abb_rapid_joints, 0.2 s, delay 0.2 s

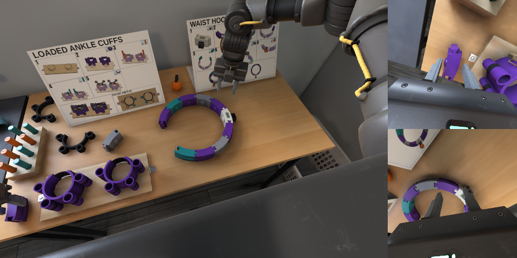R joints 97 30 -116 84 -68 8 -6, 581 -281 130, 0 0 -100, -50 -87 0, 48. L joints 90 74 -121 111 -61 -11 -47, 364 499 50, 0 0 -100, 16 -99 0, 47. Torso joints 743. Head -16 58. Camera 116 -18 665, 51 -14 -85, -27 -96 0
T_ROB_R: MoveAbsJ [96.9,30.0,-116.1,84.1,-67.9,8.2,-5.7], vmax, fine, tool0;
T_ROB_R: g_MoveTo 47.7;
T_ROB_L: MoveAbsJ [89.6,74.0,-120.6,111.0,-60.9,-10.6,-46.5], vmax, fine, tool0;
T_ROB_L: g_MoveTo 47.4;
Set_torso [743.3];
Set_head [-15.7,58.1];

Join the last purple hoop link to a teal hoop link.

T_ROB_L: MoveAbsJ [89.6,74.0,-120.5,111.0,-60.9,-10.6,-46.1], vmax, fine, tool0;
T_ROB_L: g_MoveTo 7.4;
Set_head [-15.7,58.0];
